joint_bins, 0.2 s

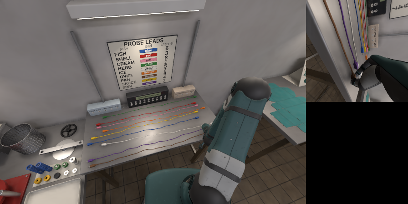R joints 30 48 138 -58 -56, 436 -243 869, 12 -65 -75, 98 20 -2, 0, tips 15 39 124, 16 60 126, 7 44 66. Torso joints 710. Base. Head 0 48. Camera 19 172 1660, 67 -1 -74, -1 -100 0

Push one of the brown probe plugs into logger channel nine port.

123 112 129 145 120 0 127 123 132 127 133 132 128 128 126 128 128 128 128 128 128
